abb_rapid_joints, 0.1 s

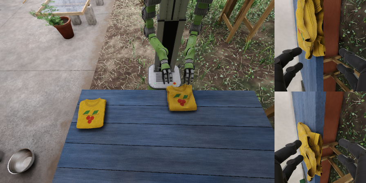R joints -22 -26 22 97 -14 -36 -145, 539 -63 819, 89 15 -44, -43 -7 -90, 76, tips 18 -46 147, 18 46 147, -18 46 146, -18 -46 147. L joints -17 -33 30 94 -14 -34 34, 539 105 820, 90 -8 -43, -43 3 -90, 76, tips 19 46 146, 18 -46 147, -18 -46 147, -18 46 146. Torso joints 684. Base. Camera 1256 -228 1750, -55 -8 -83, -5 100 -6
T_ROB_R: MoveAbsJ [-22.4,-26.3,21.7,97.4,-13.5,-36.2,-145.1], vmax, fine, tool0;
T_ROB_R: g_MoveTo 76.1;
T_ROB_R: Set_thumb [18.4,-45.9,146.6];
T_ROB_R: Set_index [18.4,46.2,146.7];
T_ROB_R: Set_middle [-18.4,46.0,146.4];
T_ROB_R: Set_ring [-18.4,-46.1,146.7];
T_ROB_L: MoveAbsJ [-17.1,-32.5,30.0,93.7,-13.6,-33.9,33.9], vmax, fine, tool0;
T_ROB_L: g_MoveTo 76.0;
T_ROB_L: Set_thumb [18.7,45.9,146.4];
T_ROB_L: Set_index [18.4,-46.2,146.6];
T_ROB_L: Set_middle [-18.4,-46.2,146.9];
T_ROB_L: Set_ring [-18.4,46.1,146.4];
Set_torso [684.2];
Set_base [0.0,0.0,0.0];

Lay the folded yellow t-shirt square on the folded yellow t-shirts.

T_ROB_R: MoveAbsJ [-21.4,-24.7,19.6,95.4,-17.2,-29.6,-145.7], vmax, fine, tool0;
T_ROB_R: g_MoveTo 76.3;
T_ROB_R: Set_thumb [18.4,-45.9,146.5];
T_ROB_R: Set_index [18.4,46.5,146.7];
T_ROB_R: Set_middle [-18.4,46.5,146.4];
T_ROB_L: MoveAbsJ [-17.0,-30.0,27.2,91.7,-19.5,-28.2,36.0], vmax, fine, tool0;
T_ROB_L: g_MoveTo 75.9;
T_ROB_L: Set_thumb [18.7,46.0,146.3];
T_ROB_L: Set_index [18.4,-45.9,146.5];
T_ROB_L: Set_middle [-18.4,-46.5,146.9];
T_ROB_L: Set_ring [-18.4,46.4,146.4];
Set_base [-0.2,0.0,0.0];
